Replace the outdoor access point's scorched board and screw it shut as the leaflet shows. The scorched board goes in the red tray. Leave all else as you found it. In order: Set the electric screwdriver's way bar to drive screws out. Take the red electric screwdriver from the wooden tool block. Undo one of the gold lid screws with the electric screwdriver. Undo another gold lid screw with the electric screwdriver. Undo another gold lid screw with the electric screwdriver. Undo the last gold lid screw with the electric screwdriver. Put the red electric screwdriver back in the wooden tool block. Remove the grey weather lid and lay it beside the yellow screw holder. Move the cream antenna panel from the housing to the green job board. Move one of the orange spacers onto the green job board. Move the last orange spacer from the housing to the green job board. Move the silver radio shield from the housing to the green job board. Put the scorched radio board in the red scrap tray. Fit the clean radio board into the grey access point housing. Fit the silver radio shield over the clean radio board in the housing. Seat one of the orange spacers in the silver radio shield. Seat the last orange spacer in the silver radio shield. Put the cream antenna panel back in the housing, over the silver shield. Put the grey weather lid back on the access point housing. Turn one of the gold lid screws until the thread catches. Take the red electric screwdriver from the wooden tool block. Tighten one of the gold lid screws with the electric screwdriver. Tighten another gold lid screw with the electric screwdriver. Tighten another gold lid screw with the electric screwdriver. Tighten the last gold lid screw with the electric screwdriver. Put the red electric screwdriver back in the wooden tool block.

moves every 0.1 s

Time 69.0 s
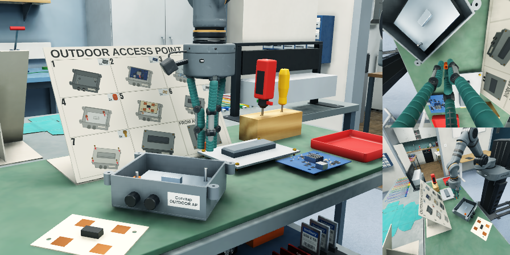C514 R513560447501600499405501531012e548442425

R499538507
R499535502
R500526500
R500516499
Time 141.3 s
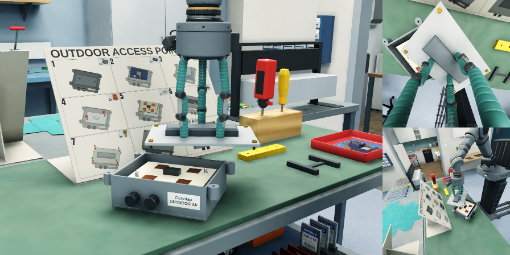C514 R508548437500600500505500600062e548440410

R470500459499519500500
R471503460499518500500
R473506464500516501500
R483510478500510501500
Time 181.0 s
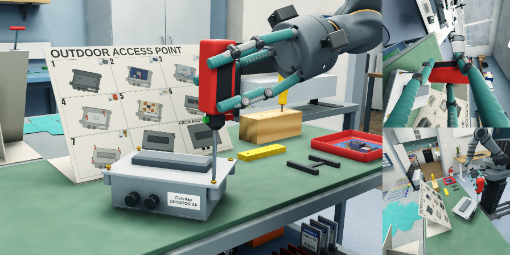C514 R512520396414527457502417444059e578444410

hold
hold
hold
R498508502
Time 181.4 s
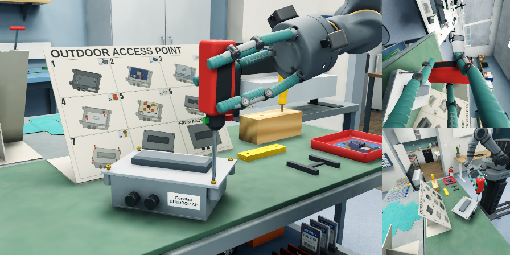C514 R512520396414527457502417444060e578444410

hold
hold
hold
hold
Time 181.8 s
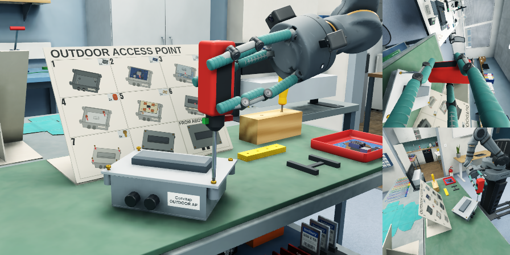C514 R512520396415527455503417444059e578445410

hold
hold
hold
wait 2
R498504502
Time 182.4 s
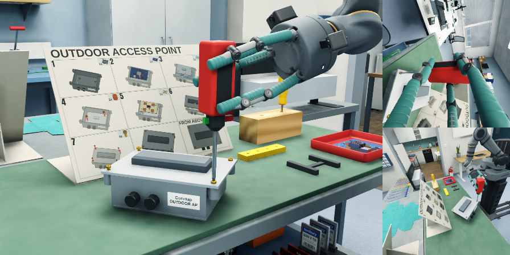C514 R512520396415527455503417444059e578445410

R498501502499502497500
R498500502500497498500
R500498502500492498500
R501489501500493500500
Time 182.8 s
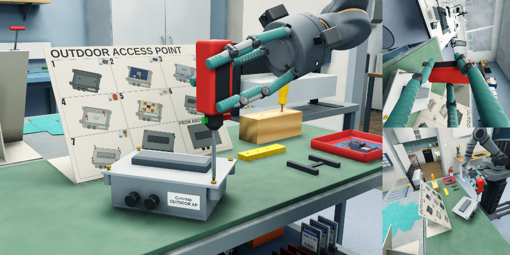C514 R511520397419529448505417445059e576445411

R499481501
R487481503501501500500
R473488508500502500500
R459495514500503501500
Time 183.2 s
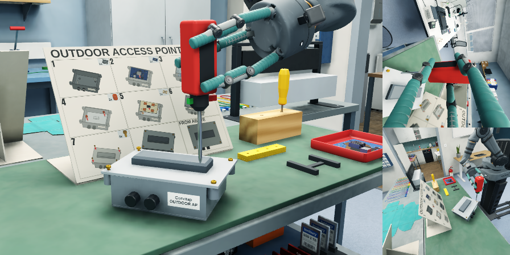C514 R503513399419530449504417444059e573440407

R451499517500504502500e478510501
R448499516500505501500e475512501
R448499515500505501500e475511500
R449499517500505501500
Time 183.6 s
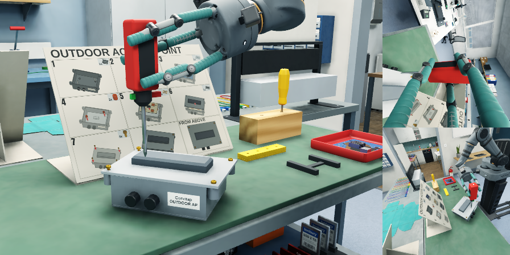C514 R481513406417529453502417444059e562445408

R453501516500505501500
R465505513
R479509508500503501500
R491507504
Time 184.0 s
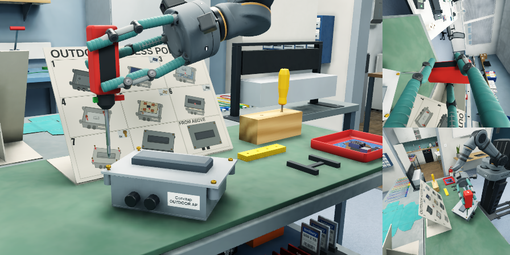C514 R467516411414528457500417445059e553450411

hold
hold
hold
hold
R501501502
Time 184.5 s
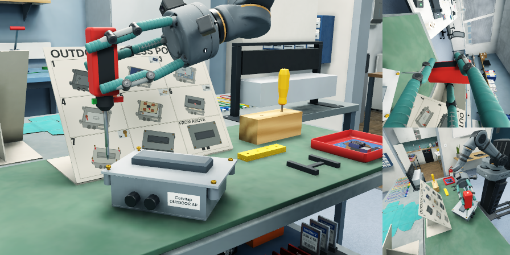C514 R467516411414528457500417444059e553451411

R502503503
R501504502
R500505501
R500506500
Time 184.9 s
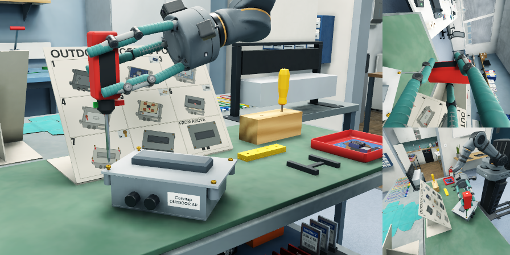C514 R467518412414528457500417444059e553452412

R501507500
R501507500
R501507501
R500508501
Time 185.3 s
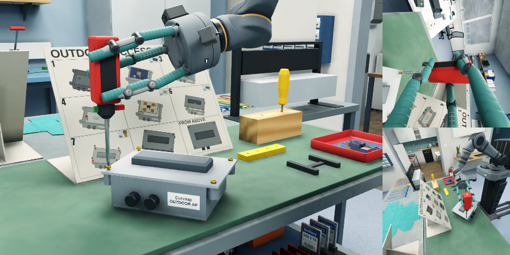C514 R468520412414527457502417444059e552454414

hold
hold
R499509501
hold
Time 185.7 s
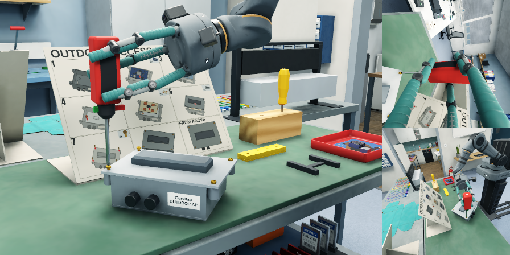C514 R468520412414527457502417444059e552454414

hold
hold
R499509501
hold
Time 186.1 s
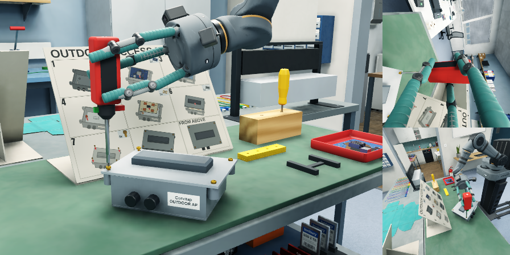C514 R468520412414527457502417444059e552454414

R499509501
hold
R499509501
hold
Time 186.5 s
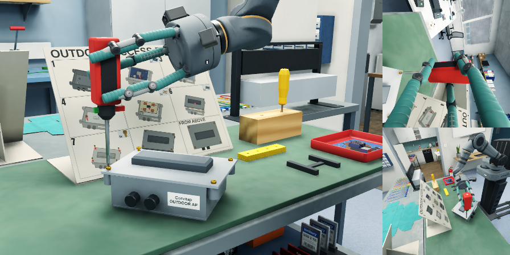C514 R468520412414527457502417444059e552454414

R499509501
hold
R499509501
hold
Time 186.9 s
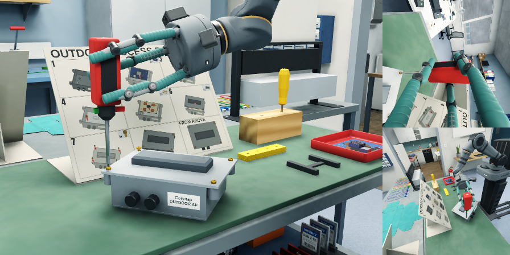C514 R468520412414527457502417444059e552454414

R499509501
hold
hold
hold
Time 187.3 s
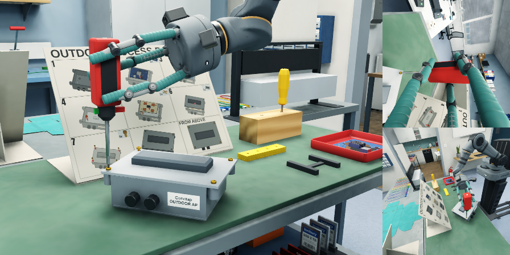C514 R468521412414527457502417444059e552454414

hold
hold
R499508501
hold
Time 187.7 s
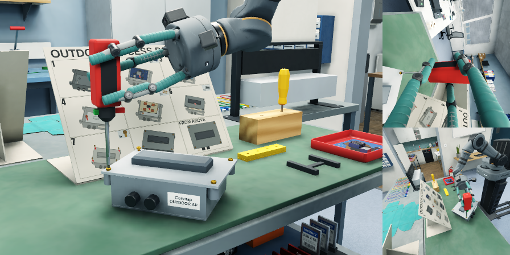C514 R468521412414527457502417445059e552455414

hold
hold
hold
R499507502500502498500
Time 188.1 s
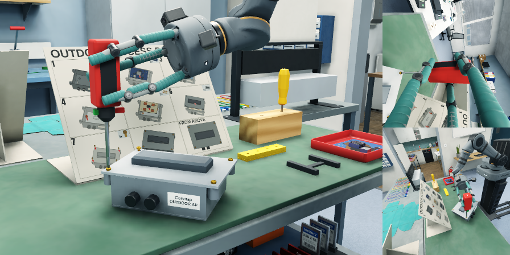C514 R468521412415527455503417444059e551455414

hold
hold
hold
hold
R499503502
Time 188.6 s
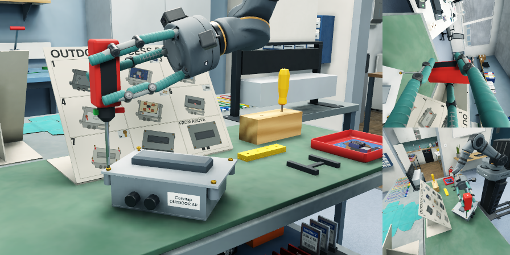C514 R468521412415527455503417444059e551455415

R499500502500502498500
R500500502500497498500
R501498502500492499500
R502490501501493499500
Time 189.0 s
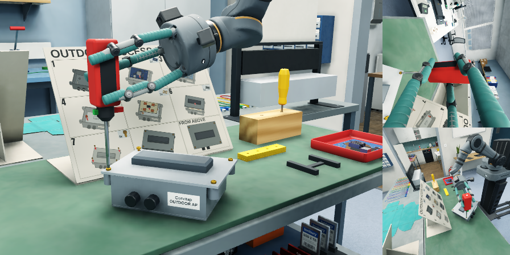C514 R467520412419528449506416445059e550455417

R502481502e505491494
R505480508501501500500
R508486519500503501500
R511494536499504501500
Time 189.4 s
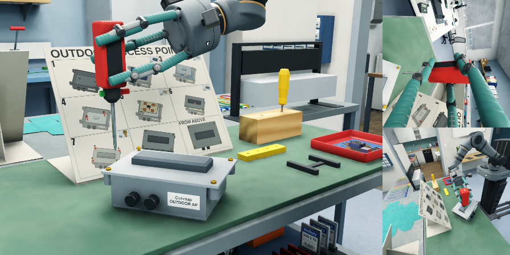C514 R470513418418529451504417444059e553452417

R514498546499504501500
R515500547500504501500
R514501542500505501500
R510505530
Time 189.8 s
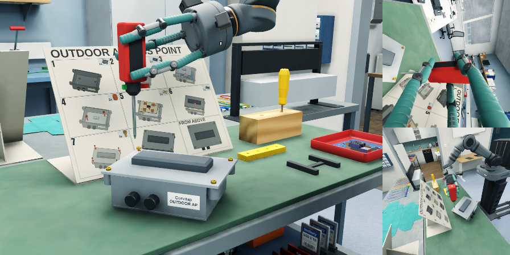C514 R476514437414528456501417445059e558454428

R506509518500502500500e504510509
R502507507e501509503
R500502501501501500500e500501501
Re500498500
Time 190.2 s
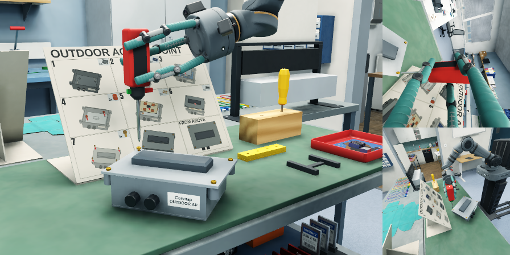C514 R477517440414528457500417444059e558457431

hold
hold
hold
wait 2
R500501498
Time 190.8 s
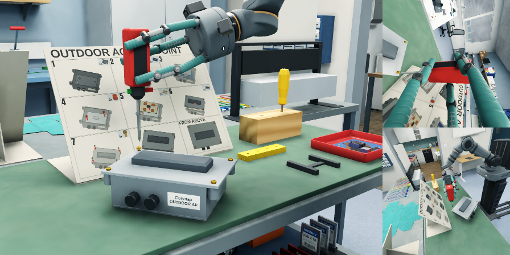C514 R477516441414528457500417444059e558456431

R499503498
R499505498
R500505500
R500506501
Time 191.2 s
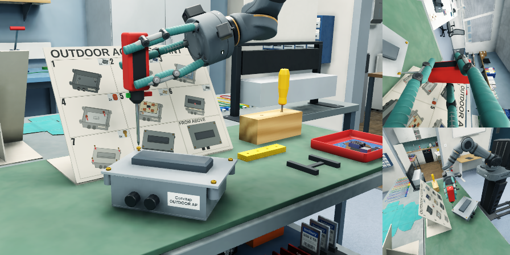C514 R477519440414528457500417444059e558457431

R501507501
R501507500
R500508500
R499509500
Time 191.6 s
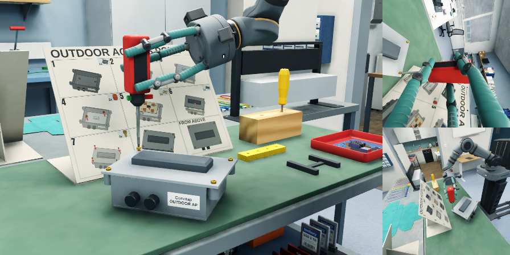C514 R477520440414527458501417444059e558459432

hold
hold
hold
R498510500
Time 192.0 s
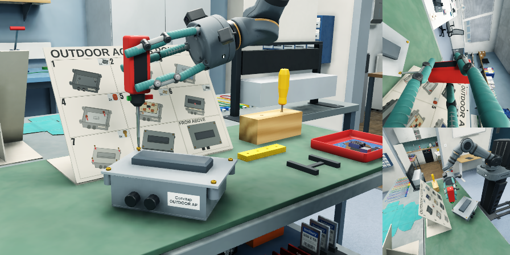C514 R477520440414527458501417444059e558459433

hold
hold
hold
hold
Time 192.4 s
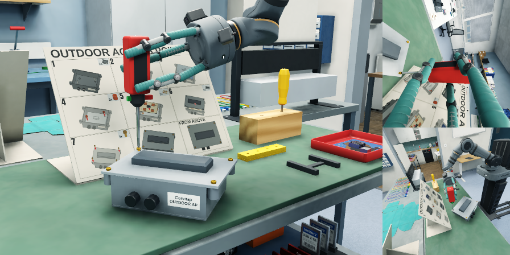C514 R477520440414527458501417444059e557459433

R499510500
hold
hold
R498510500
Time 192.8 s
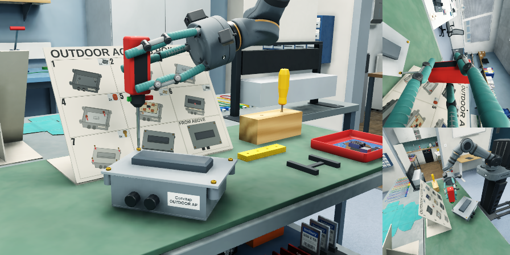C514 R477520440414527458502417444059e557459433

hold
hold
R498510501
hold
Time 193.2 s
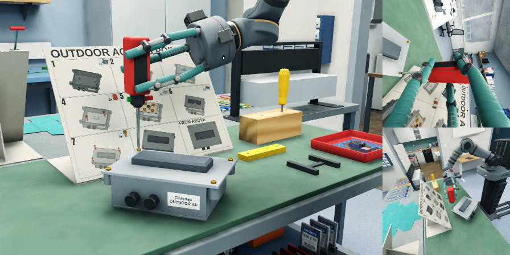C514 R477520440414527458502417444059e557459433

hold
R498510500
hold
hold
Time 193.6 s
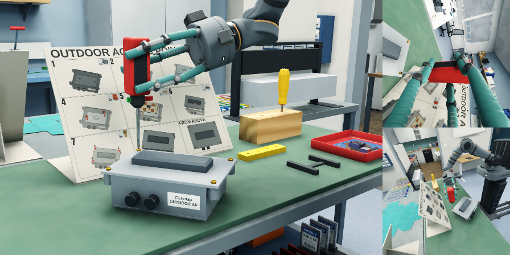C514 R477521440414527458501417444059e557459433

hold
hold
hold
hold
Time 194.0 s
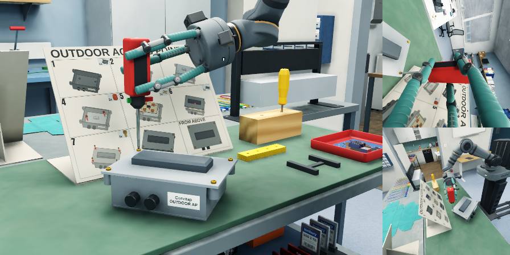C514 R477521440414527457502417444060e557460433

hold
hold
hold
hold
